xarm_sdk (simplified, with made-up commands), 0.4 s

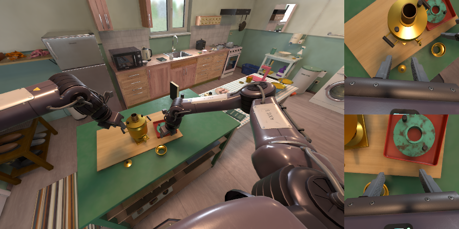R 567 -219 95, 36 4 -93, 14 -99 1, 73. L 591 25 262, 28 -23 -93, -64 -77 -1, 40. Base. Camera 132 -39 685, 66 -33 -67, -44 -90 0
right.set_servo_cartesian([566.6, -218.9, 94.7, 179.4, -21.0, 8.5])
right.set_gripper_position(563)
left.set_servo_cartesian([591.4, 25.1, 262.0, -179.7, -21.5, -39.9])
left.set_gripper_position(311)
base.move(0.0, 0.0, 0.0)

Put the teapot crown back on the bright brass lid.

right.set_servo_cartesian([502.3, -166.4, 84.1, 179.8, -20.7, 12.2])
right.set_gripper_position(735)
left.set_servo_cartesian([522.2, 58.3, 218.7, -180.2, -21.0, -32.6])
